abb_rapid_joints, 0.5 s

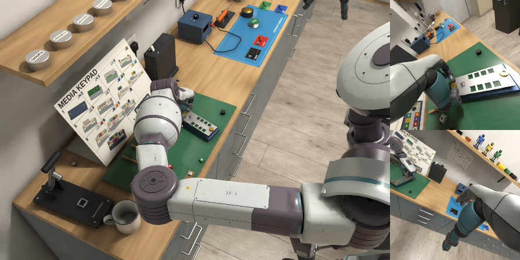R joints 102 132 -47 130 112 -70 12, 327 -561 405, 0 0 -100, 100 -9 0, 119, tips 21 -14 152, 30 130 154, 6 130 155. L joints 110 20 -94 87 99 -50 -26, 712 -165 39, 0 2 -100, -4 100 2, 8, tips 25 -38 133, 27 -77 135, 9 -56 79. Torso joints 440. Camera 262 696 1097, 27 -58 -77, -90 -43 1
T_ROB_R: MoveAbsJ [102.0,131.6,-46.9,129.7,111.7,-70.3,11.7], vmax, fine, tool0;
T_ROB_R: g_MoveTo 119.0;
T_ROB_R: Set_thumb [21.3,-13.6,151.9];
T_ROB_R: Set_index [29.9,129.6,153.6];
T_ROB_R: Set_middle [5.8,130.3,154.5];
T_ROB_L: MoveAbsJ [109.8,19.7,-94.3,86.8,98.9,-49.6,-26.4], vmax, fine, tool0;
T_ROB_L: g_MoveTo 7.6;
T_ROB_L: Set_thumb [25.2,-38.1,132.8];
T_ROB_L: Set_index [26.8,-76.6,135.3];
T_ROB_L: Set_middle [8.8,-55.6,79.4];
Set_torso [440.0];

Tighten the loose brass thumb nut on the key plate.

T_ROB_R: MoveAbsJ [102.0,131.6,-46.8,129.6,111.8,-70.3,11.7], vmax, fine, tool0;
T_ROB_R: Set_thumb [21.2,-13.5,151.9];
T_ROB_R: Set_index [30.0,129.5,153.6];
T_ROB_L: MoveAbsJ [110.3,22.4,-95.8,97.7,66.1,-48.7,27.8], vmax, fine, tool0;
T_ROB_L: g_MoveTo 7.1;
T_ROB_L: Set_thumb [25.2,-38.7,132.8];
T_ROB_L: Set_index [26.7,-77.3,135.5];
T_ROB_L: Set_middle [8.8,-54.5,86.7];
